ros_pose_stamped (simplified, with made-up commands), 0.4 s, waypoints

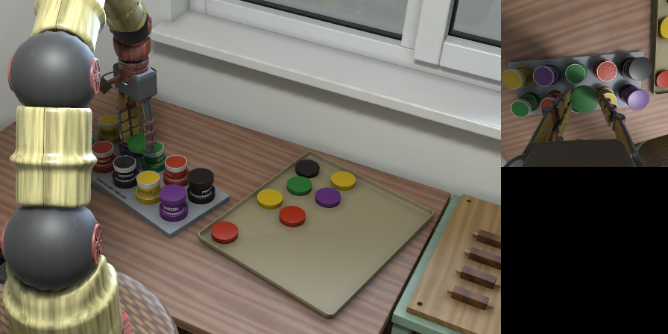R 508 450 130, -1 -1 -100, -1 -100 1, 57. Base. Camera -318 -705 1117, 57 56 -60, 71 -70 2
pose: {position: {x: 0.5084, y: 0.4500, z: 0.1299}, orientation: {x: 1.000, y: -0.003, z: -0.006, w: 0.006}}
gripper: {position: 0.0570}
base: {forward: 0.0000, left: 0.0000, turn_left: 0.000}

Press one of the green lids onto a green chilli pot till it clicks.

pose: {position: {x: 0.4709, y: 0.6129, z: 0.1241}, orientation: {x: 1.000, y: -0.003, z: -0.002, w: 0.002}}
gripper: {position: 0.0502}
base: {forward: 0.0000, left: 0.0001, turn_left: 0.000}
